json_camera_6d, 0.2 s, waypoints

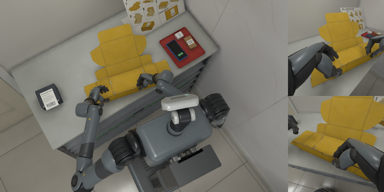R -27 -55 1621, -46 64 62, -46 -76 46, 0, tips 17 37 123, 24 51 124, 6 51 123, -13 51 120. L -218 -5 1546, 52 13 84, 23 93 -28, 39, tips 17 -19 123, 26 -74 125, 6 -74 124, -15 -75 121. Base. Camera 1572, 4 -33 -94
{"right": {"position": [-0.027, -0.055, 1.621], "rotation": [-0.764, 0.074, -0.641, -0.456, -0.764, 0.456], "gripper": 0.000, "thumb": [0.017, 0.037, 0.123], "index": [0.024, 0.051, 0.124], "middle": [0.006, 0.051, 0.123], "ring": [-0.013, 0.051, 0.120]}, "left": {"position": [-0.218, -0.005, 1.546], "rotation": [0.821, -0.342, -0.457, 0.229, 0.931, -0.285], "gripper": 0.039, "thumb": [0.017, -0.019, 0.123], "index": [0.026, -0.074, 0.125], "middle": [0.006, -0.074, 0.124], "ring": [-0.015, -0.075, 0.121]}, "base": [0.000, 0.000, 0.000]}

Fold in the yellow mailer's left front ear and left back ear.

{"right": {"position": [-0.026, -0.054, 1.625], "rotation": [-0.764, 0.070, -0.641, -0.459, -0.758, 0.464], "gripper": 0.000, "thumb": [0.019, 0.065, 0.110], "index": [0.024, 0.044, 0.120], "middle": [0.006, 0.041, 0.119], "ring": [-0.013, 0.050, 0.119]}, "left": {"position": [-0.221, -0.001, 1.582], "rotation": [0.820, -0.352, -0.451, 0.242, 0.928, -0.285], "gripper": 0.039, "thumb": [0.017, -0.019, 0.123], "index": [0.026, -0.074, 0.125], "middle": [0.006, -0.074, 0.124], "ring": [-0.015, -0.075, 0.121]}, "base": [0.000, 0.000, 0.000]}
